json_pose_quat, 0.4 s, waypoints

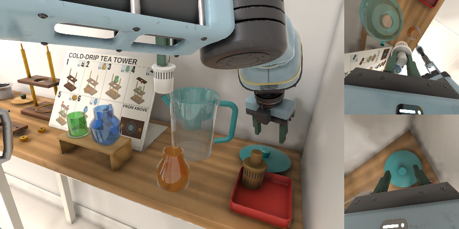R 680 -221 91, 36 3 -93, 11 -99 1, 61. L 433 -50 305, -1 -1 -100, -78 -63 1, 26. Base. Camera 97 -513 412, 56 72 -41, 79 -62 0
{"right": {"position": [0.680, -0.221, 0.091], "rotation": [0.005, -0.981, -0.056, -0.183], "gripper": 0.061}, "left": {"position": [0.433, -0.050, 0.305], "rotation": [0.007, 0.902, -0.431, -0.002], "gripper": 0.026}, "base": [0.000, 0.000, 0.000]}

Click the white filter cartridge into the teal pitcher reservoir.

{"right": {"position": [0.680, -0.220, 0.089], "rotation": [0.004, -0.981, -0.058, -0.184]}, "left": {"position": [0.528, -0.053, 0.298], "rotation": [0.005, 0.898, -0.441, 0.000], "gripper": 0.000}}
